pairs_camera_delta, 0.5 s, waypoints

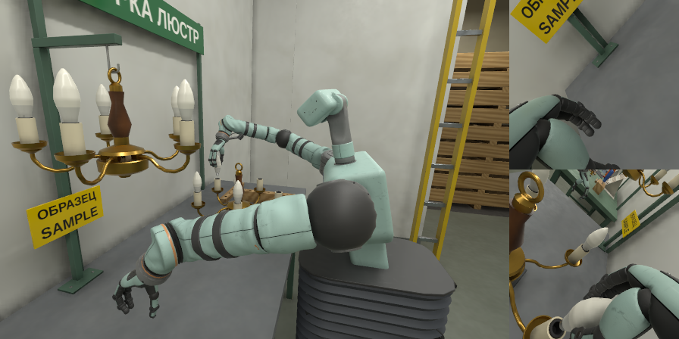R -173 -25 1180, -3 97 24, -52 19 -83, 28, tips 13 17 104, 20 58 105, 5 58 105. L -237 290 529, -2 97 24, 97 8 -25, 45, tips 12 -10 104, 20 -68 105, 6 -68 105. Base. Camera 498, 2 -97 -24

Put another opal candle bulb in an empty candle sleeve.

R: position x=+0 y=+14 z=+3 rotation rx=+0.6 ry=-0.1 rz=+0.4 grip=-15 thumb thumb_x=+1 thumb_y=+15 thumb_z=-3 index index_x=-1 index_y=-7 index_z=-2 middle middle_x=+0 middle_y=-6 middle_z=-2 | L: position x=+0 y=+0 z=+0 grip=+1 thumb thumb_x=+0 thumb_y=-1 thumb_z=+0 index index_x=+0 index_y=+0 index_z=+0 middle middle_x=+0 middle_y=+0 middle_z=+0 | base forward=+0 left=+0 turn_left=+0.0
